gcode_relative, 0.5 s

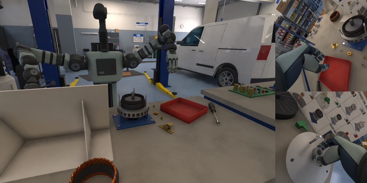R 478 -369 60, 0 0 -100, 100 9 0, 26, tips 13 19 104, 20 58 106, 4 57 105, -8 36 47. L 504 307 242, 0 -1 -100, -97 26 -1, 21, tips 13 -23 104, 18 -57 105, 4 -56 105, -11 -56 102. Base. Camera 1184 -107 384, -90 30 -33, 31 95 1

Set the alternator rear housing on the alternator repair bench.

T1 G91 G1 X-0.6 Y-0.8 Z-13.4 A0.0 B0.0 C0.0 S30.5
T1 M100 (thumb) -1.9 -24.8 7.2
T1 M100 (index) 1.7 14.1 3.3
T1 M100 (middle) -0.5 12.8 4.4
T1 M100 (ring) 0.0 -0.3 0.0
T2 G91 G1 X0.0 Y0.6 Z-0.2 A0.0 B0.0 C0.0 S20.9
